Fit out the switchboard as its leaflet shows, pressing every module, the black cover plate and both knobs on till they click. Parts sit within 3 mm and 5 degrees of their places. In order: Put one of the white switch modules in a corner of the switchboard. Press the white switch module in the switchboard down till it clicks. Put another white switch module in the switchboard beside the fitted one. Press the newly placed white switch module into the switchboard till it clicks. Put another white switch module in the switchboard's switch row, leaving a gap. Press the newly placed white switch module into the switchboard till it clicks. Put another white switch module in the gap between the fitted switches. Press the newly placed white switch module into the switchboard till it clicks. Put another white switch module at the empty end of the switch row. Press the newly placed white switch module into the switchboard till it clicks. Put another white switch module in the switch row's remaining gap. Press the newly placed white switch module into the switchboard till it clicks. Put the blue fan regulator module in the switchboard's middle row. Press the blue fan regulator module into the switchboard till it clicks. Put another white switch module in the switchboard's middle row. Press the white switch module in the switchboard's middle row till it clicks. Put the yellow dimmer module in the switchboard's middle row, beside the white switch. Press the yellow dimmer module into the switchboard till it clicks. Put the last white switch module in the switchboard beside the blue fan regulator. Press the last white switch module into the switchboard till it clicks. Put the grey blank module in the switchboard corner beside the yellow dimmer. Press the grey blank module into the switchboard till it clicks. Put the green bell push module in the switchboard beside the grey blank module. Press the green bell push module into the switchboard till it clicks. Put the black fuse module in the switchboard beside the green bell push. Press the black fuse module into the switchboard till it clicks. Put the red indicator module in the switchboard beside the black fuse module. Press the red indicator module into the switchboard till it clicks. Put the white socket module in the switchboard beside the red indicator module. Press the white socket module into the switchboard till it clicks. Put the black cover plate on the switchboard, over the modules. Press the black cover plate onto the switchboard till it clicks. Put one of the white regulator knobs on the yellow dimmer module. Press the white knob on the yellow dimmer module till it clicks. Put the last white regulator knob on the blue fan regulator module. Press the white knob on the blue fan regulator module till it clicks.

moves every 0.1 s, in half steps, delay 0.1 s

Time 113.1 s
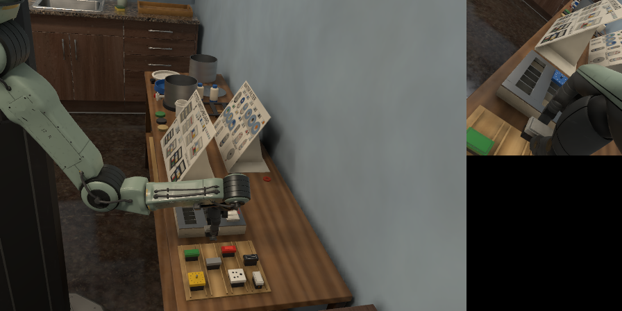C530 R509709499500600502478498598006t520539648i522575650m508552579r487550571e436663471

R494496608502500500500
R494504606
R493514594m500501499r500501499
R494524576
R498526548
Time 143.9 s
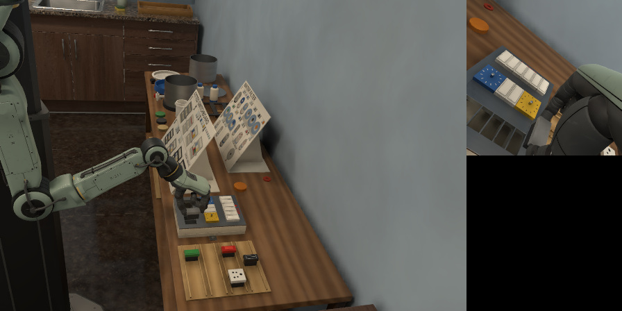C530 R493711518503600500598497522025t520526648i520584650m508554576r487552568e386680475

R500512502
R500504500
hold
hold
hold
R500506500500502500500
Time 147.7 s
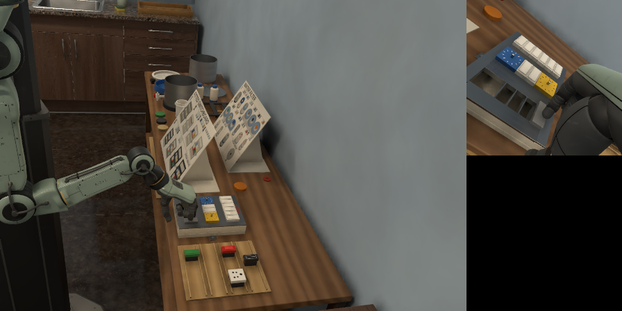C530 R483718516501600500598499521033t520521648i519592650m508552589r487549580e377680470

R512472471
R524482443500500500500
R536490414
R541500405500500498500
R539508408
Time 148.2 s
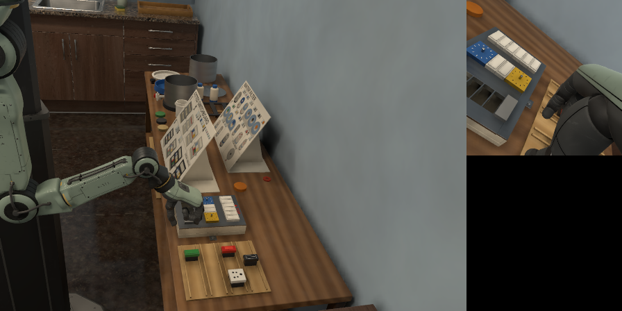C530 R489712501501600501598499521032t520521648i519592650m508552589r487549580e379680472

R530520425
R521528446498500498500
R512528471
R504522488
R500512498
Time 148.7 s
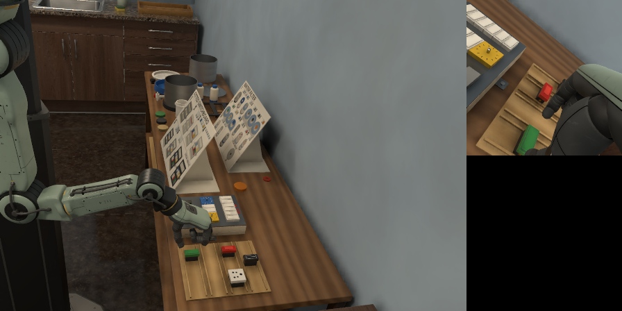C530 R496718486502600501598498522032t520521648i519592650m508552589r487549580e382680472

hold
hold
R498512502
R498524502
R498528502
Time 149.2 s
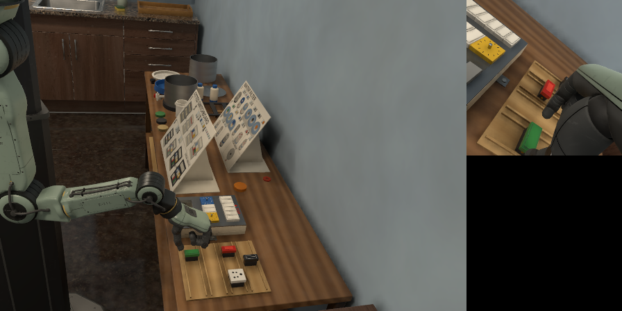C530 R495721486502600501598498521032t520521648i519592650m508552589r487549580e381680472

R500524500500500498500
R500520500
R500514500
R498508500
hold
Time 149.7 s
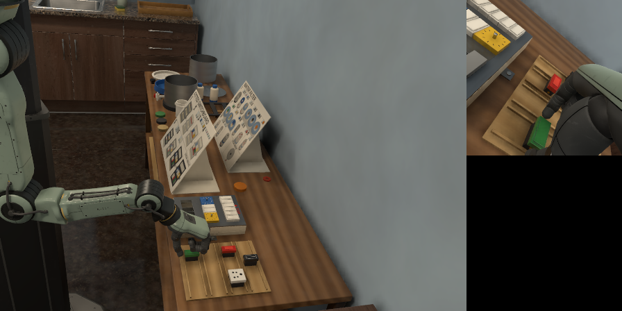C530 R495727486503600501598497521032t520521648i519592650m508552589r487549580e380680471

hold
Rt500501500i500499500
Rt500504500i500496500
hold
Rt500504500i500496500
Rt500503500i500496500
Rt500503500i500496500
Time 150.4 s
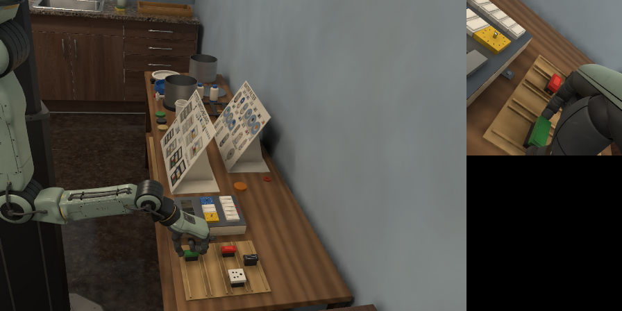C530 R495727486503600501598497521026t520525649i520588650m508552589r487549580e379680472

Rt500499500i500500501
Rt500506499i501494499m500500499r500500499
Rt501514497i502486497m500500496r500500496
Rt501519496i502481495
R500496500i502483496m500500496r500500496
R500470500t501519496i502482496m500500496r500500497
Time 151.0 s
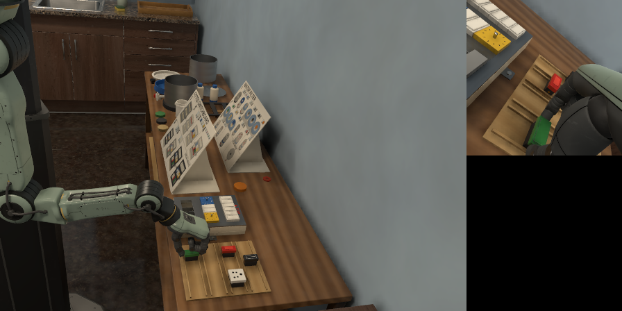C530 R495727486503600501598497521023t520527648i520585649m508552585r487549576e379680472

R500442502m500500496r500500497
R499434510m500500496r500500497
R499438522m500500496r500501497
R496450546
R493464570m500500497r500501497
